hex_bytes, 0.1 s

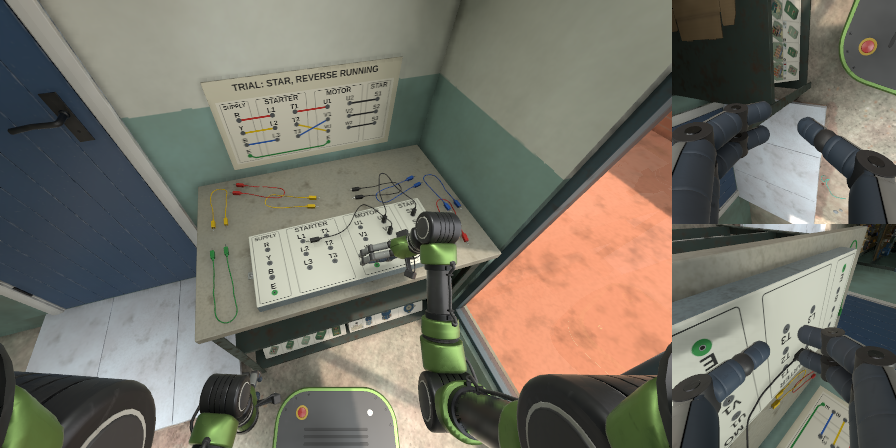R 92 668 381, -79 61 4, -60 -75 -28, 24, tips 0 -21 146, 12 20 147, -12 20 146. L -220 855 85, -7 90 43, 16 44 -88, 22, tips 0 20 145, 12 -19 146, -12 -19 146. Base. Head 0 53. Camera 1551, 0 80 60, 100 0 0

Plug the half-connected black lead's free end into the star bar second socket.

7168107537BE86E741CFF800800800800800800800800800800800800800800800D28800800800800800800800800800800800800800800
